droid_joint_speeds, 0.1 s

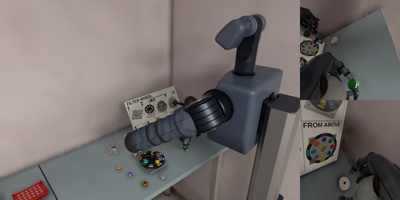R joints 8 11 -11 106 -24 -102 71, 475 -305 89, 0 0 -100, 39 -92 0, 32, tips 15 15 124, 15 79 125, 6 43 74, -10 40 66, -21 39 59. L joints 55 18 -100 102 38 -44 23, 357 -99 56, 1 0 -100, -26 97 0, 10, tips 15 -29 124, 15 -64 125, 7 -44 63, -10 -41 57, -22 -41 52. Torso joints 859. Camera -285 844 891, 63 -65 -42, -72 -69 -3

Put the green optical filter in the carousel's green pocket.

[0.00, 0.00, -0.01, 0.00, -0.01, 0.00, 0.00, 0.67, 0.000, 0.000, 0.000, 0.000, 0.000, 0.000, 0.000, 0.000, 0.000, 0.000, 0.000, 0.000, 0.000, 0.000, 0.000, 0.55, 0.47, -0.27, -0.10, 1.21, 0.57, -1.11, 1.00, 0.000, 0.000, 0.000, 0.000, 0.000, 0.000, 0.000, 0.000, 0.000, 0.000, 0.000, 0.000, -0.004, -0.012, -0.012, 0.000]
